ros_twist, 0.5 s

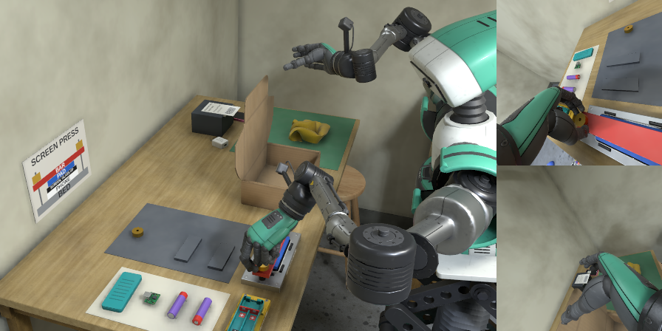R 505 -209 359, 95 3 -30, 4 -100 4, 96, tips 15 -12 123, 21 106 124, 4 106 125, -13 107 122, -28 104 102. L 441 254 60, -1 0 -100, -74 -68 1, 27, tips 15 -25 124, 23 -68 125, 7 -67 125, -10 -40 66, -22 -40 59. Base. Camera 210 1113 826, 26 -82 -51, -95 -31 2

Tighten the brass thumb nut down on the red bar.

right_twist: {linear: {x: 0.000, y: 0.000, z: 0.000}, angular: {x: 0.00, y: 0.00, z: 0.00}}
right_gripper: {position: 0.096}
right_thumb: {thumb_x: 0.000, thumb_y: 0.000, thumb_z: 0.000}
right_index: {index_x: 0.000, index_y: 0.000, index_z: 0.000}
right_middle: {middle_x: 0.000, middle_y: 0.000, middle_z: 0.000}
right_ring: {ring_x: 0.000, ring_y: 0.000, ring_z: 0.000}
right_little: {little_x: 0.000, little_y: 0.000, little_z: 0.000}
left_twist: {linear: {x: 0.001, y: 0.001, z: -0.001}, angular: {x: 0.00, y: 0.00, z: 0.00}}
left_gripper: {position: 0.005}
left_thumb: {thumb_x: 0.005, thumb_y: -0.050, thumb_z: -0.016}
left_index: {index_x: -0.002, index_y: 0.024, index_z: -0.006}
left_middle: {middle_x: -0.002, middle_y: 0.024, middle_z: -0.010}
left_ring: {ring_x: 0.000, ring_y: 0.000, ring_z: -0.006}
left_little: {little_x: 0.002, little_y: 0.000, little_z: -0.004}
cmd_vel: {linear: {x: 0.000, y: 0.000}, angular: {z: 0.000}}
